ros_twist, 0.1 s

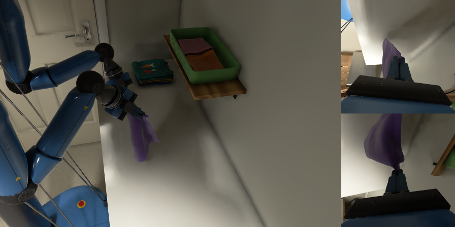R 410 -36 1137, 62 14 -77, 62 51 59, 5. L 402 135 1036, 33 -48 -81, 94 17 29, 7. Base. Camera 304 -658 1759, 24 68 -70, 96 -27 7

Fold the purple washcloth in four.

right_twist: {linear: {x: -0.027, y: -0.038, z: -0.042}, angular: {x: 0.14, y: 0.21, z: -0.46}}
right_gripper: {position: 0.000}
left_twist: {linear: {x: -0.020, y: 0.010, z: 0.049}, angular: {x: 0.43, y: -0.06, z: -0.04}}
left_gripper: {position: 0.007}
cmd_vel: {linear: {x: 0.000, y: 0.000}, angular: {z: 0.00}}
